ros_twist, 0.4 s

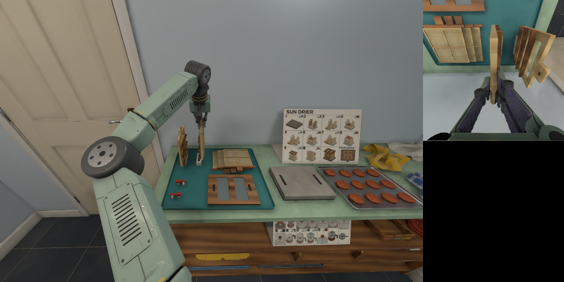R 857 32 241, 34 -1 -94, 2 100 0, 9. Base. Camera 245 -2 542, 84 -2 -55, -2 -100 0

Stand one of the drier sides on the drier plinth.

twist: {linear: {x: -0.069, y: -0.225, z: 0.001}, angular: {x: 0.00, y: 0.00, z: 0.02}}
gripper: {position: 0.000}
cmd_vel: {linear: {x: 0.000, y: 0.000}, angular: {z: 0.000}}
